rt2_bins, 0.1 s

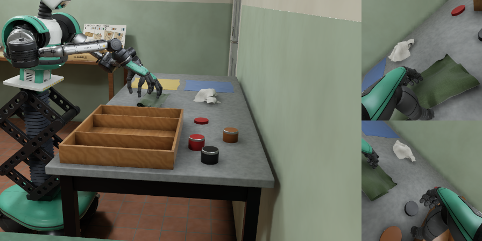R 563 -269 952, 0 5 -100, 96 27 1, 60, tips 15 9 124, 21 84 125, 4 84 125, -13 85 121, -28 87 110. L 561 -20 868, 0 -1 -100, -100 -4 1, 75, tips 15 -2 125, 21 -92 126, 4 -92 125, -13 -93 122, -28 -94 107. Base. Camera 841 -1762 1325, -6 95 -32, 100 8 3

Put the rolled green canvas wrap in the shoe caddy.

0 128 128 128 128 128 128 95 128 128 128 128 128 128 128 128 128 128 128 128 128 128 128 128 128 126 128 128 128 55 128 128 128 128 128 128 128 128 128 128 128 128 128 128 128 128 128 128
